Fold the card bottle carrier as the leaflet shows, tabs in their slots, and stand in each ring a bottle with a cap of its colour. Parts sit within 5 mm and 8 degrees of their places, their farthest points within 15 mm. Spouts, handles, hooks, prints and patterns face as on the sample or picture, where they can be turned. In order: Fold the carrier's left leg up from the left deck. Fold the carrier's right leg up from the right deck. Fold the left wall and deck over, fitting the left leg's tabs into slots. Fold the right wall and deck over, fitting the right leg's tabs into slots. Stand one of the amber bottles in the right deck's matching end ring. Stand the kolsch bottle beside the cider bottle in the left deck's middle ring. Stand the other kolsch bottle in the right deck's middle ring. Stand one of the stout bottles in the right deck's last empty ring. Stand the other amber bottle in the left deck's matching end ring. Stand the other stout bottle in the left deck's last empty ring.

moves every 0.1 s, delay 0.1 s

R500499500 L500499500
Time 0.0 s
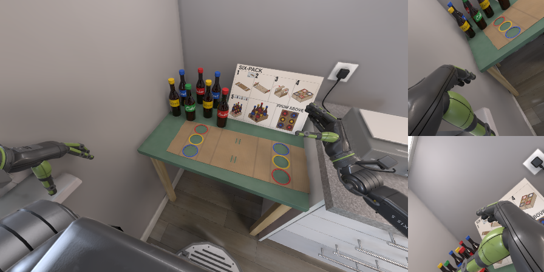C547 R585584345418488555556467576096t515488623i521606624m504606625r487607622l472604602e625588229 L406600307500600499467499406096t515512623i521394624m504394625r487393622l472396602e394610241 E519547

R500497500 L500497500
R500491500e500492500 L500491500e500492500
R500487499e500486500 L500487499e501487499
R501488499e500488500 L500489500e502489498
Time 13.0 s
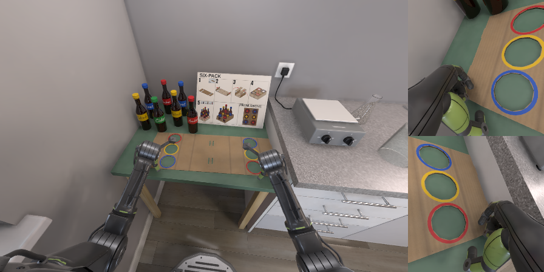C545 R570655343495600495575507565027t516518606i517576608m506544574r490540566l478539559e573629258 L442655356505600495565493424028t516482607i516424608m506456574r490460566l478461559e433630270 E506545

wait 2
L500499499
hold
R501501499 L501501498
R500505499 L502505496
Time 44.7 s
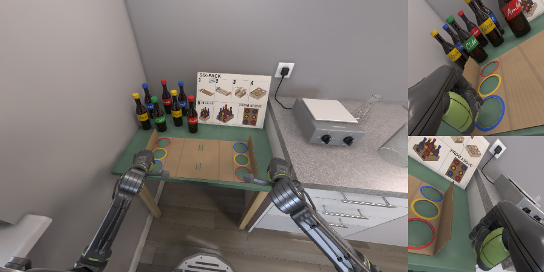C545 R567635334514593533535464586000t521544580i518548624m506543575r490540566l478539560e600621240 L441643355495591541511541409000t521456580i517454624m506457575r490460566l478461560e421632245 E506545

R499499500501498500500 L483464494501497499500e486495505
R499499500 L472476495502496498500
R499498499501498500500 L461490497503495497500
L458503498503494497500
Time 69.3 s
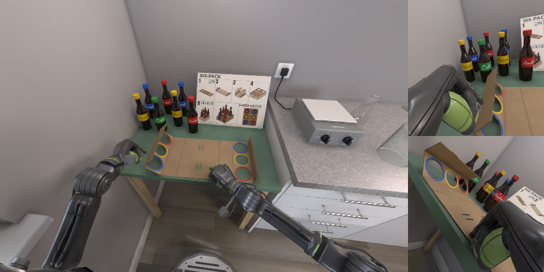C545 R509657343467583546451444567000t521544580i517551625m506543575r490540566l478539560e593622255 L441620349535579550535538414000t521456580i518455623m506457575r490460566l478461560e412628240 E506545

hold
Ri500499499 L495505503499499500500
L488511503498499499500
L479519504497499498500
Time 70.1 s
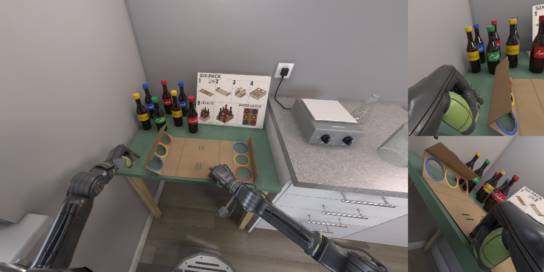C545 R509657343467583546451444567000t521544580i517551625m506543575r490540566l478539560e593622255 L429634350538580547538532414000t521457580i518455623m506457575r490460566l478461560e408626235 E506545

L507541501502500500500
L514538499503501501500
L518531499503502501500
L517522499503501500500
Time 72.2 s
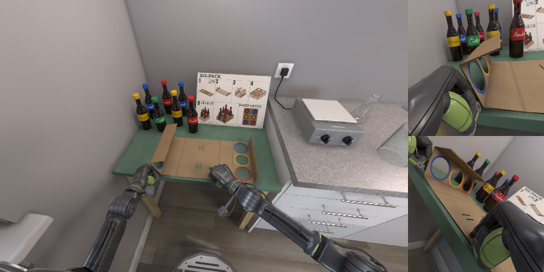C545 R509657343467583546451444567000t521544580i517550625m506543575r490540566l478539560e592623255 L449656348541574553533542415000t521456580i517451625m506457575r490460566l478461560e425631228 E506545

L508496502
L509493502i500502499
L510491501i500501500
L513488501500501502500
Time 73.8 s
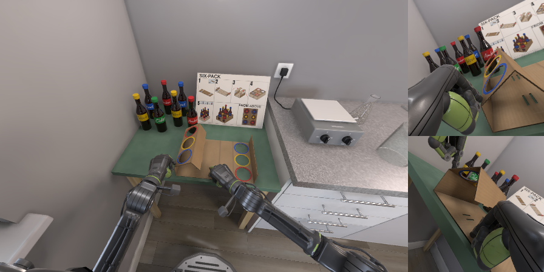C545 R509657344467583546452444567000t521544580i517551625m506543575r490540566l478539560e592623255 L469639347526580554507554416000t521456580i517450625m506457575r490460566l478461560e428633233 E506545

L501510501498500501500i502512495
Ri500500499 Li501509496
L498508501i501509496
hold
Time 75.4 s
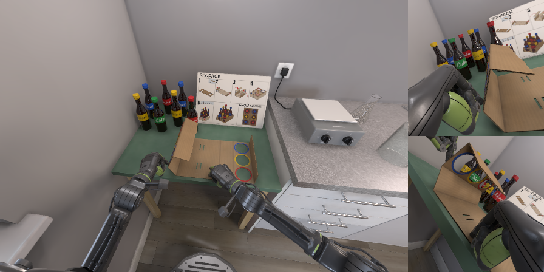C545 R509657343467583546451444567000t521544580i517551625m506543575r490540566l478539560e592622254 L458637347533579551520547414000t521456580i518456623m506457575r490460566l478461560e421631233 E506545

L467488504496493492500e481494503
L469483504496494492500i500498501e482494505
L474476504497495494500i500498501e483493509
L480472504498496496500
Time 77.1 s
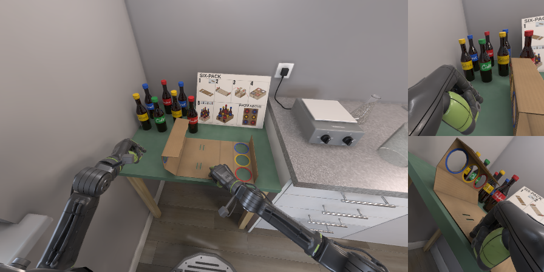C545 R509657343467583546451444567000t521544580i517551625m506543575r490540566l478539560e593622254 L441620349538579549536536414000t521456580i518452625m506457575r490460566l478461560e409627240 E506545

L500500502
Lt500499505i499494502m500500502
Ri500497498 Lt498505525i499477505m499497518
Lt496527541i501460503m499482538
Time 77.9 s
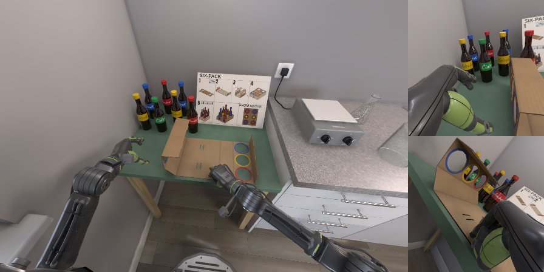C545 R509657343467583546451444567000t521544580i517551625m506543575r490540566l478539560e593622254 L440620349538579549536536414087t515505625i521399626m506406626r490460566l478461560e409627240 E506545

hold
hold
L504500500500501501500t500498501i500502501m500501500
L507500498501502501500t500493502i500503501m500503500
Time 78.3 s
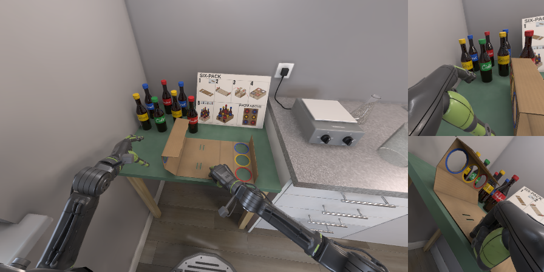C545 R509657343467583546451444567000t521544580i517551625m506543575r490540566l478539560e593622254 L441620349537579549536536414096t515512623i523395624m506394625r490460566l478461560e409627240 E506545

L508500498501502501500t500496501i500504501m500504500
L509500498501502502500t500495500i500505500m500504499
L509500498501502502500t499497500m500505500
L509500498501502502500t499496500i501504500m500505500
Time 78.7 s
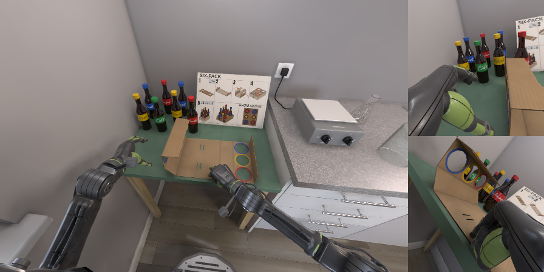C545 R509657343467583546451444567000t521544580i517551625m506543575r490540566l478539560e593622254 L444620348537579549532539414090t516505625i523401626m506399625r490460566l478461560e410627240 E506545

L509500498501502502500t500496500i501505500m500506500
L509500498500502502500t500496500i500505500m500505500
L509500498500502502500t500496500i500504500m500505500
L509500498501502501500t500496500i500505500m500505500
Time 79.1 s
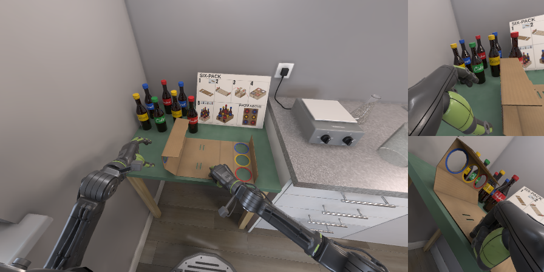C545 R509657343467583546451444567000t521544580i517551625m506543575r490540566l478539560e593622254 L448620346536579549529541413079t515500625i524407625m506406625r490460566l478461560e411628239 E506545

L509500498501503501500t500496500i500505500m500505500
L508500498501503502500t500491500i500505500m500505500
L508500498501502502500t500496500i500505500m500505500
L509500498500502502500t500492500i500505500m500505500
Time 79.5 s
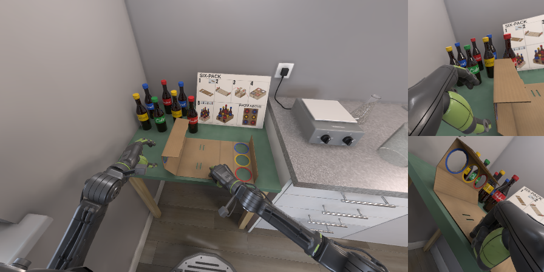C545 R509657343467583546451444567000t521544580i517551625m506543575r490540566l478539560e592622254 L452620345536579549524543413065t515493625i524413625m506413625r490460566l478461560e411628238 E506545

Ri500496498 L509500498500502502500t500497500i500505500m500505500
L509500498501502502500t500492500i500505500m500505500
L509500498501502501500t500497500i500505500m500505500
L507500498501502501500t500497500i500505500m500505500
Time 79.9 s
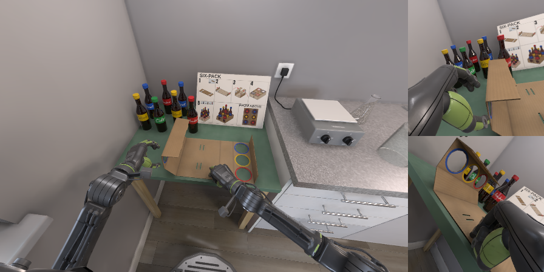C545 R509657343467583546451444567000t521544580i517551625m506543575r490540566l478539560e592622254 L456620343535580549520545413052t515486625i524419625m506419625r490460566l478461560e413628238 E506545

L504500499i500501500m500501500
L502500501t501489498i500505499m500505499r500500498l501499499
Lt500497500i500501500m500502500r500501500l501500500
Lt500491499i500506499m500505499r500500499l500500499
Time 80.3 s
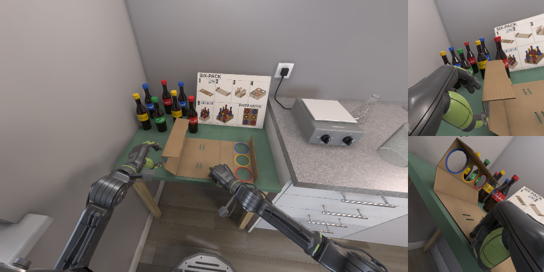C545 R509657343467583546451444567000t521544580i517551625m506543575r490540566l478539560e592622254 L457620342536579549519546413041t516480624i524424625m506424625r490460565l479461559e413629238 E506545

L500501501t499503501i500499501m500499501r500500501l500500501
L502506502
Ri500497498 L504511502t500505500i500497500
L506511502
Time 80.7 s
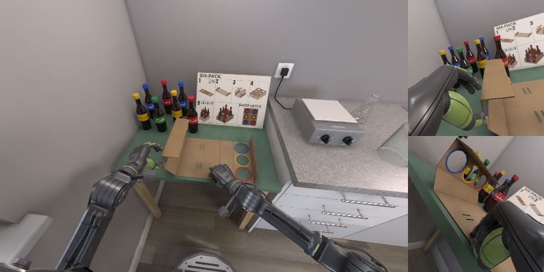C545 R509657343467583546451444567000t521544580i517551625m506543575r490540566l478539560e593622254 L458621343536579549519546413042t515481625i524424626m506424626r490460566l479461560e414629237 E506545

L506509501
L504506501
L502503501500500501500
L505502500500502502500
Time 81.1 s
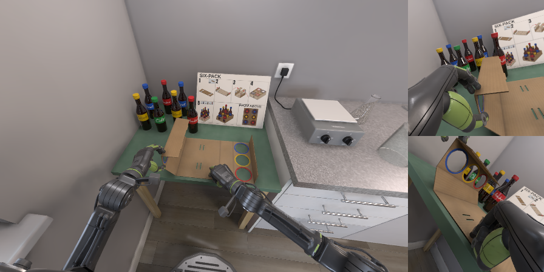C545 R509657343467583546451444567000t521544580i517551625m506543575r490540566l478539560e592622254 L460625343535579550519546413044t515483624i524423625m506423626r490460566l479461560e417630235 E506545

L511503500501504505500
L520507499502506509500
L527510498503509513500m500501499
L529512498504510513500i500501500
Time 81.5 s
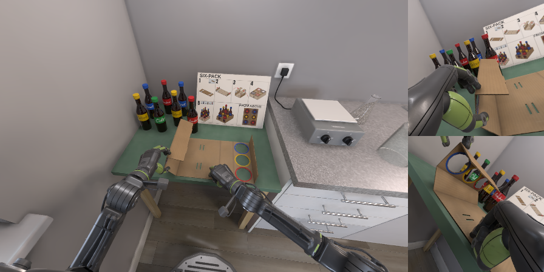C545 R509657343467583546451444567000t521544580i517551625m506543575r490540566l478539560e592622254 L466627342531581549508550414045t515483624i524423625m506423626r490460566l479461560e418630236 E506545

L529513498503510511500
L526514499502510510500
L524515499501509509500m501501500
L520516499501508508500
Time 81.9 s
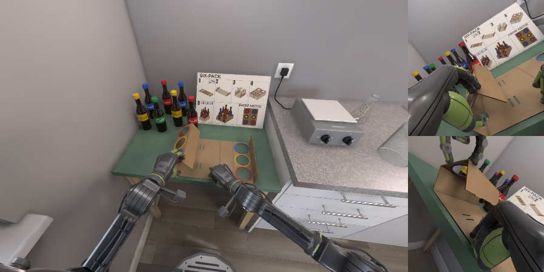C545 R509657343467582546451443567000t521544580i517551625m506543575r490540566l478539560e592622254 L479633340523584549483553417045t515483624i524423625m506423625r490460566l479461560e420631239 E506545

L517515500501508507500
L513513500500507505500
L509511500499505504500
L506508501m499502500
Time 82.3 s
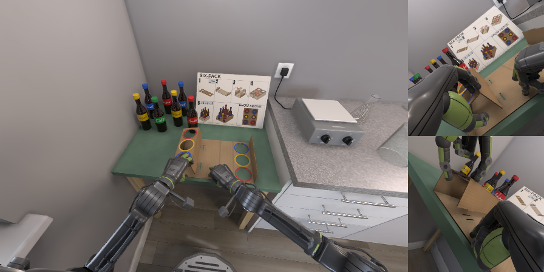C545 R509657343467582546452443567000t521544580i517551625m506543575r490540566l478539560e592622254 L485638339521585548471553420045t515483624i524424625m507423625r490460566l479461560e419631241 E506545

L503504502500501501500m499502500
L501502501m499502501
hold
Ri501497498
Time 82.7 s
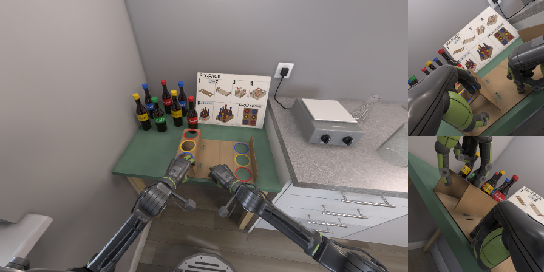C545 R509657343467582546452443567000t521544580i517551625m506543575r490540566l478539560e592622254 L486640339520585548469552421044t515483624i524424625m506424625r490460566l479461560e420632242 E506545

hold
Lm500501500
L501502502
L502504502
L502505501
L502505501e498500501
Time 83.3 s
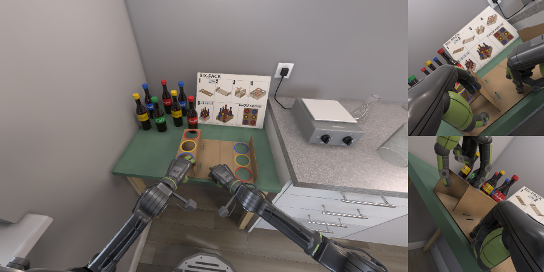C545 R509657343467582546452443567000t521544580i517551625m506543575r490540566l478539560e592622254 L487640339520585548469552421044t515483624i524424625m506424626r490460566l479461560e420632242 E506545

L502505501m500500499e498499502
Ri500497498 L501505501
L501505501
hold
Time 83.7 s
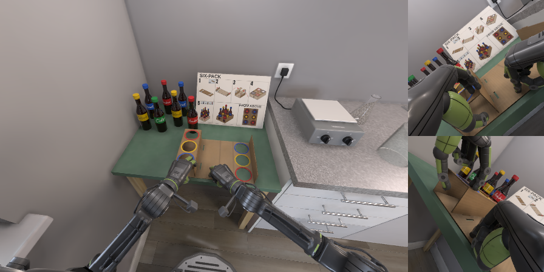C545 R509657343467583546451444567000t521544580i517551625m506543575r490540566l478539560e592622255 L487642339520585549469553421044t515483624i524424625m506423625r490460566l479461560e420632242 E506545

hold
L500506501m501502501
L500509501
L500513500
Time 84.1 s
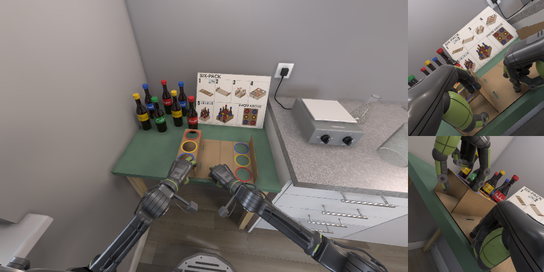C545 R509657343467582546451443567000t521544580i517551625m506543575r490540566l478539560e592622255 L487642339520585549469553421045t515483624i524424625m506422625r490460566l479461560e420632242 E506545

L500517500
L500520500
L500523501m500506502
L500522501
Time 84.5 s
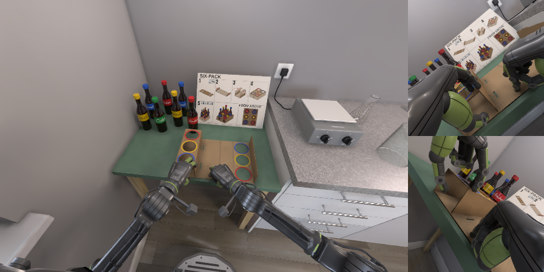C545 R509658344467582546451443567000t521544580i517551625m506543575r490540566l478539560e592623256 L487643340521583552470556423047t515483624i524422625m507419624r490460566l479461560e421632240 E506545

Li499502500m500509503
Ri501495498 L500516503493501502500i499503500m500511502
L501510503i499504500m500512502
L501506504m500512502
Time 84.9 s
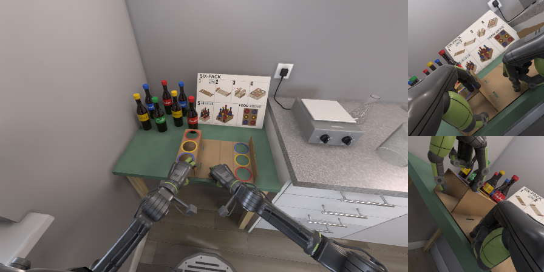C544 R509658344467582546452443567000t521544580i517551625m506543575r490540566l478539560e592623256 L487643340521583552469556423047t515483624i524422625m506419625r490460566l479461560e421632240 E506545

L501502503m500511501
L501503502i500500501m500509501
Li500499500m500508500
hold
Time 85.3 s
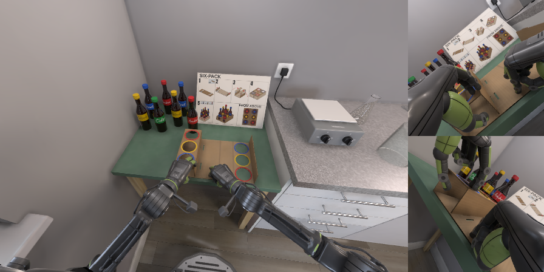C545 R509657343467582546452443567000t521544580i517551625m506543575r490540566l478539560e592622255 L487641339520584550469554422043t515483624i523425626m506425627r490460566l479461560e420632242 E506545

Lm501506499
R502513499 L500505501
R502506499 L499499501m500505498
R502498500 L496493501m500505498
R503487500 L488490501500500500500
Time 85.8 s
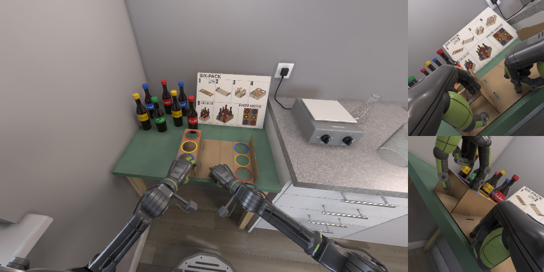C545 R509657343468583545451445567000t521544580i517550625m506543575r490540566l478539560e593622255 L487641339520585548468552421042t515483624i523424625m507428626r490460566l479461560e419631242 E506545

R506476499499502499500e512490506 L479490499502500500500m500497500
R516471498500507500500i499500500e513493497 L475494496502501499500m500494500
R529473497499513500500i500501500 L475499497502501499500
R537475497499516500500 L483506498
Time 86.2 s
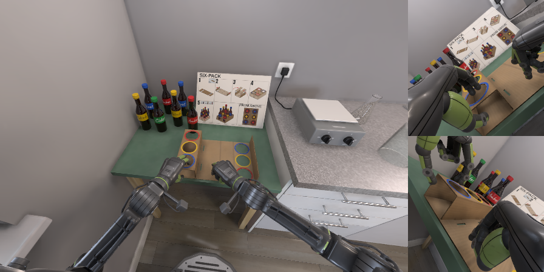C545 R513649342471584545454446571000t521544580i518545623m506543575r490540566l478539560e597619254 L479638338521584549468554422042t515483624i523424625m507427625r490460566l479461560e411628240 E506545

R541476497499518499500 L492511499
R543477497499519499500 L498512499
R542478498499518499500e509496485 L500510499
R542482497499518500500e509495486 L500509498
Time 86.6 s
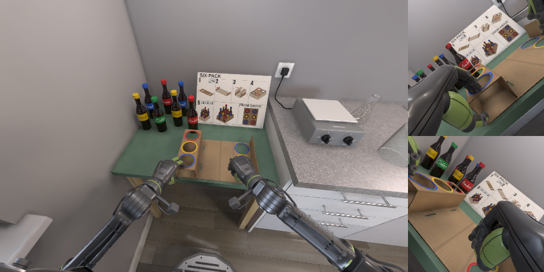C545 R531638341484585550474447581000t521544580i518545623m506543575r490540566l478539560e602619246 L474642338521584550468555422044t515483624i523424625m507424625r490460566l479461560e407626238 E506545

R543486495499519500500e507497484 L500512498
R543494493499519501500e506499480 L500511499m500502501
R543501492500518501500e505499478 L500510500i501501500
R540508492500516501500 Lm500505501
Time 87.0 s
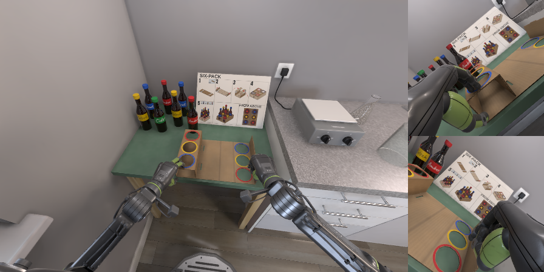C545 R550632339497586552498448586000t521544580i518545623m506543575r490540566l478539560e605617239 L474643338522582552469557424047t515483624i523422625m506420624r490460566l479461560e408626236 E506545

R532514494499514501500 Li501503500
R519528497499509501500 Li500503500m500506502
R506540500500504500500 Lm500507502
R500535501 Li500503500
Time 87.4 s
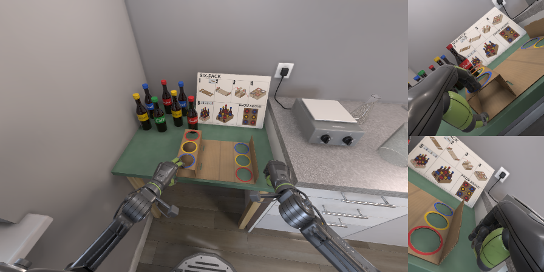C545 R565642335506586551517449584000t521544580i518545623m506543575r490540566l478539560e603619228 L474643339522582553469557424046t515483624i524423625m506421625r490460566l479461560e408626236 E506545

R498524501e493505495 Lm500507501
R499512501
Lm500508500
hold
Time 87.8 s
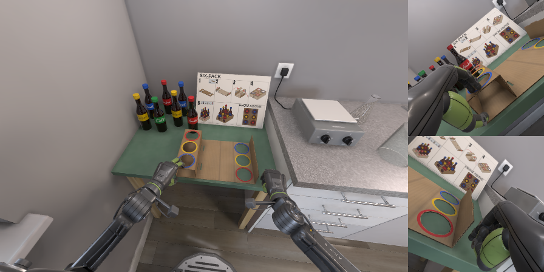C545 R565650335507586551517448584000t521543580i518545623m506543575r490540566l478539560e601621227 L474643339522582553469557424045t515483624i524424626m506421626r490460566l479461560e409626236 E506545

Li499502500m500508500
Lm500509500
hold
R500500503 Li500502499
R500501504 Lm500509499
Lm500510499
Li500501500
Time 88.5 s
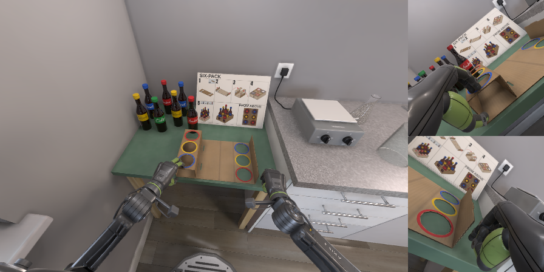C545 R565651336507586551517449584000t521543580i518545623m506543575r490540566l478539560e601621227 L474643339522582553469558424044t515483624i524425625m506422626r490460566l479461560e408626236 E506545

hold
Li500500501
R500503501 Lm500510499
R500510502
R498514502 Lm500511499
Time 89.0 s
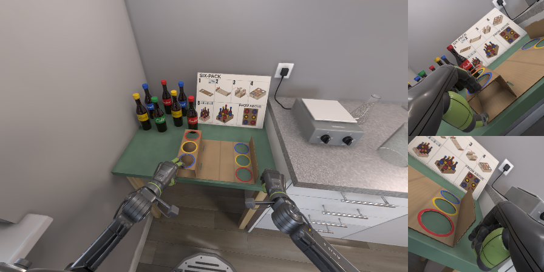C545 R565653336507586551517448584000t521543580i518545623m506543575r490540566l478539560e600621227 L474643339522582553469558424045t515483624i524425626m506422626r490460566l479461560e408626236 E506545

R495514502 Li500500499
R493511502 Li500499499
R492507502
R492504502 Lm500512498
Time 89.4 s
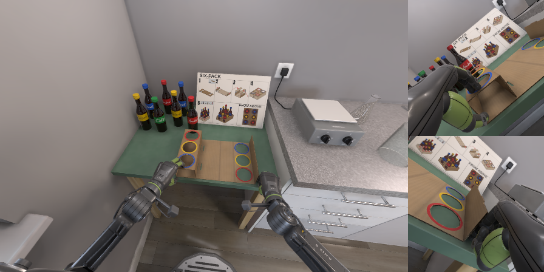C545 R563657336507586551517448584000t521543580i518545623m506543575r490540566l478539560e597623227 L474643339522582553469558424045t515483624i524424625m506422626r490460566l479461560e408626236 E506545

R492503502i499502501
R493503502500500502500i499503501
R494503501500500506500i499503501 L501511500
R495503501500500511500i499503501 L502511500
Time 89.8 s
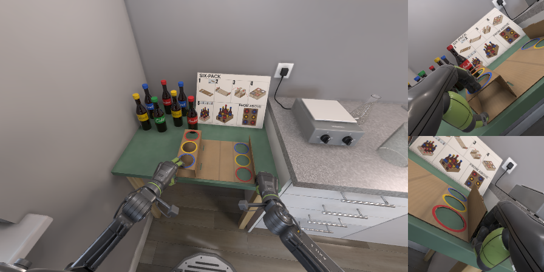C545 R560657337504585552520448583000t521544581i517547624m506543575r490540566l478539560e594625227 L474643339522582553469557424045t515483624i524424625m506423625r490460566l479461560e408626237 E506545

R497503502501499516500i499503501 Lm501512498
R498502502502499518500e505497494 L502512499
R498502501502500519500 Lm501512499
R498501502502500519500i500499500 L502511499496501501500
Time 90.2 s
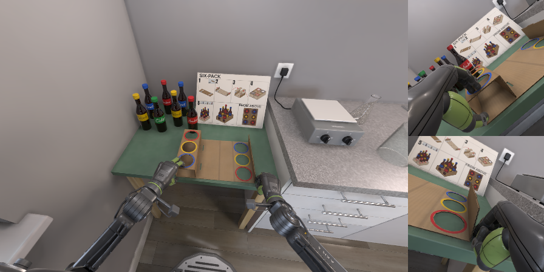C545 R560657337486583554530451582000t521544580i517550625m506543575r490540566l478539560e596624224 L474642339521582553469558424045t515483624i524424625m506423625r490460566l479461560e409626237 E506545

R498500502501499518500
R497496502501499514500i500497499
R496492502501499508500i500497499
R494488501 L502512499m501512499
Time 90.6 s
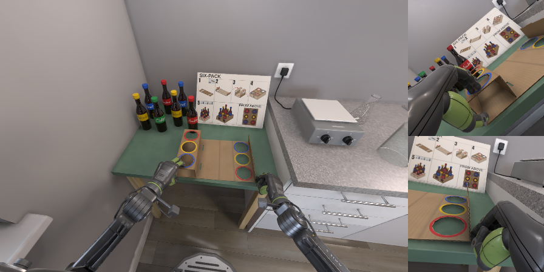C545 R560656337468577556540457581000t521544580i517551625m506543575r490540566l478539560e597623221 L474642339521582553468558425044t515483624i524424625m506423625r490460566l479461560e409627237 E506545

R492485502
R490484502
R487484503
R485483503i501494498e502499508
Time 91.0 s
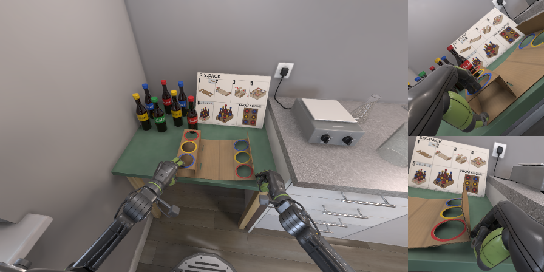C545 R559650337468576556541457581000t521544580i516553626m506543575r490540566l478539560e599621222 L474642339521582554469558425044t515483624i524424625m506424625r490460566l479461560e409627237 E506545

R482483503500499501500i501492498e500500509 Lm502512498
R479485503i502491497e496504510
R475488503i502490497e492507510
R474491503e489508510 L500510499i500500501m500509500
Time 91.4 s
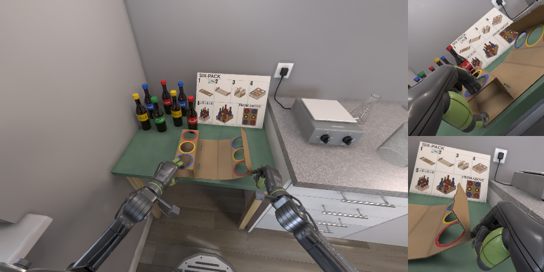C545 R553643338467576557541457581000t521544580i517549625m506543575r490540566l478539560e599622225 L475643339521582553468557424043t515483624i524424625m507426624r490460566l479461560e409626236 E506545

R476493504e487508509 L499511499
R476498503500500500500i500497499e484510507
R476500503501500500500 Lm500509499
R481505502501500500500i500498499 Lm500508499
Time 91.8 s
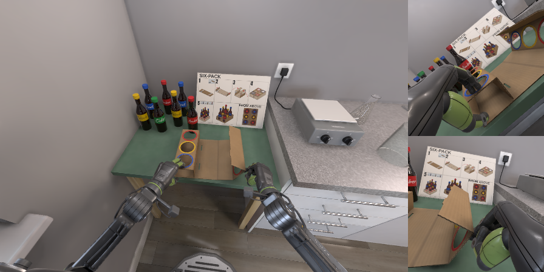C545 R544641339467575557541457581000t521544580i518545624m506543575r490540566l478539560e594625229 L475643339522582553468557425044t515483624i524423626m507425625r490460566l479461560e408626237 E506545

R488510501 Li500501500m499508500
R494517501500500500500
R498522501
R499524501 Lm499507500
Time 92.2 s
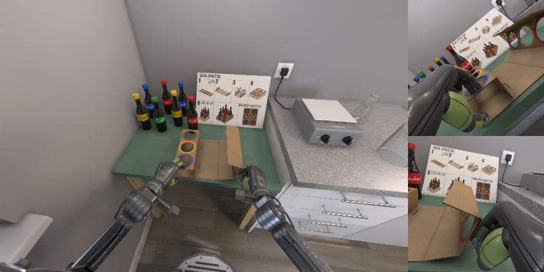C545 R540647339467575558541456580000t521544580i518544623m506543575r490540566l478539560e587629227 L475643339522582553468557425044t515483624i524423626m507425625r490460566l479461560e408626237 E506545

R499525501i499503501
R498521502e493503497
R498515503i499504501 L500511500i500502499
R497508504i500502501 Lm500507500
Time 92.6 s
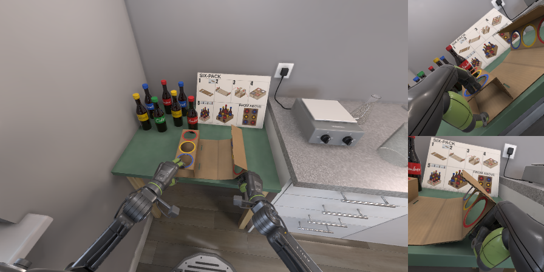C545 R540655339467575558541456580000t521544580i518546624m506543575r490540566l478539560e584630226 L475643339522582553468557425044t515483624i524423626m506425625r490460566l479461560e409626237 E506545

R496503503 Lm500506500
R496500502i500502501 Li500502500
R496498502i499502501 L500510500
R495495502
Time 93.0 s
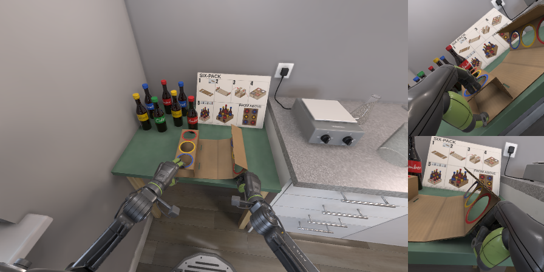C545 R538656340467575558541456580000t521544580i517548625m506543575r490540566l478539560e582631226 L475643339522582553468557424044t515483624i524423625m506424625r490460566l479461560e409626237 E506545

R495493502501501499500 Lm500506500
R496491502502500499500
R496488501502498499500i500499500
R494484502502495499500 Li500503500m500505500
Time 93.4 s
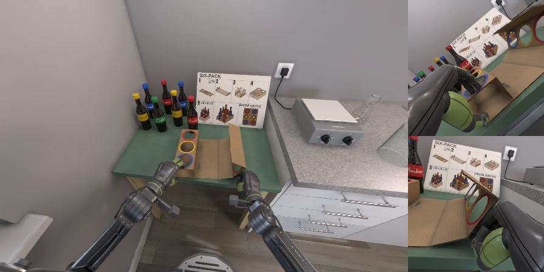C545 R537654340467574559541454579000t521544580i517549625m506543575r490540566l478539560e581631226 L475643338522582553468557424044t515483624i524423625m506424625r490460566l479461560e409626237 E506545

R493483502504492498500i500499500
R490483502506489495500
R486483503506488493500 L499510500m500505501
R484484503504487490500
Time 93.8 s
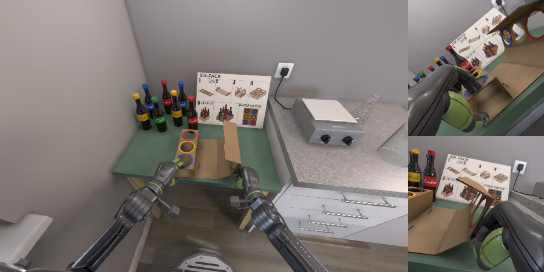C545 R532645341463571560525446580000t521544580i517548625m506543575r490540566l478539560e588629230 L475643338522582553468557424044t515483624i524423625m506424625r490460566l479461560e409626237 E506545

R482487503504487488500 Lm500504501
R481490504503488487500
R481492504502489488500
R483495503501491490500
